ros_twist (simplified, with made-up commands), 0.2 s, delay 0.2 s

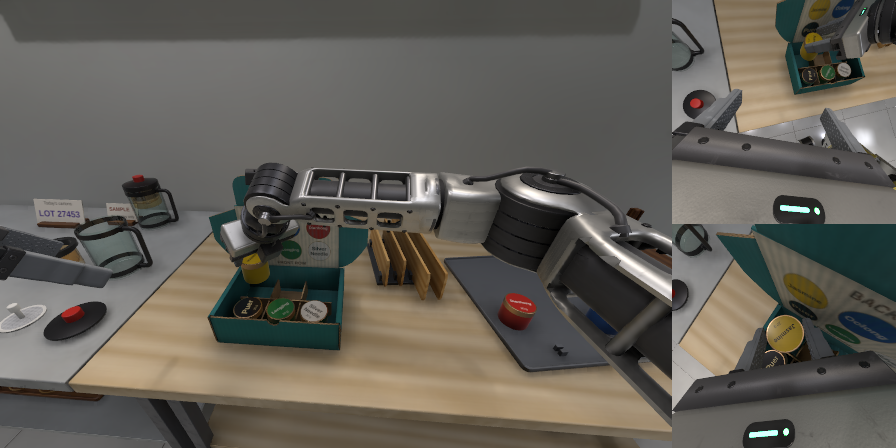R 531 134 130, 49 37 -79, 60 -80 0, 51. L 380 294 237, 55 -32 -77, -50 -86 0, 110. Base. Camera 130 -5 417, 87 -5 -49, -5 -100 0

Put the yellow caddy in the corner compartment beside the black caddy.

right_twist: {linear: {x: 0.001, y: 0.000, z: -0.082}, angular: {x: 0.00, y: 0.00, z: 0.00}}
right_gripper: {position: 0.048}
left_twist: {linear: {x: 0.000, y: 0.000, z: 0.000}, angular: {x: 0.00, y: 0.00, z: 0.00}}
left_gripper: {position: 0.110}
cmd_vel: {linear: {x: 0.000, y: 0.000}, angular: {z: 0.00}}
